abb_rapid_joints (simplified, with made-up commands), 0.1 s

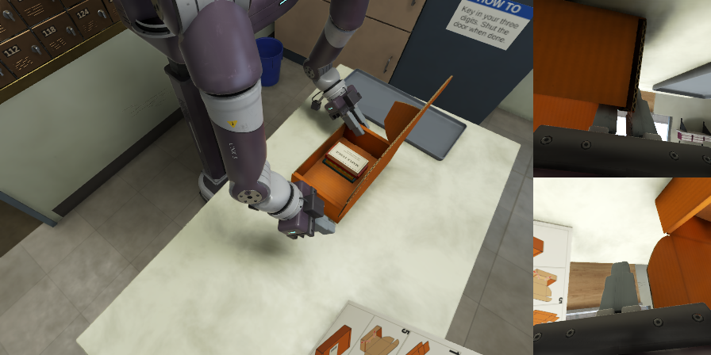R joints 19 56 25 90 -63 -37 12, 535 -223 962, 55 38 -74, -58 82 0, 0. L joints -19 62 64 75 17 -76 8, 414 130 870, 82 1 -57, -1 100 0, 16. Torso joints 888. Base. Camera 591 -453 1519, -35 36 -86, 73 69 -1
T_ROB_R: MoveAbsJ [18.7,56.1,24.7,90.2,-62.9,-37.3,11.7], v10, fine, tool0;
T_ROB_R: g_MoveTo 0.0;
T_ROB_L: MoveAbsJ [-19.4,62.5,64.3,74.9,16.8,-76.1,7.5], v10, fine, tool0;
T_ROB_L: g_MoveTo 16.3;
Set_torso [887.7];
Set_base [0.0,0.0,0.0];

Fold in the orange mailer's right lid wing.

T_ROB_R: MoveAbsJ [14.5,57.1,25.4,88.6,-58.2,-36.8,11.0], v200, fine, tool0;
T_ROB_L: MoveAbsJ [-19.4,62.6,64.2,74.8,16.8,-76.1,7.6], v10, fine, tool0;
T_ROB_L: g_MoveTo 9.1;
Set_base [0.1,0.0,0.0];
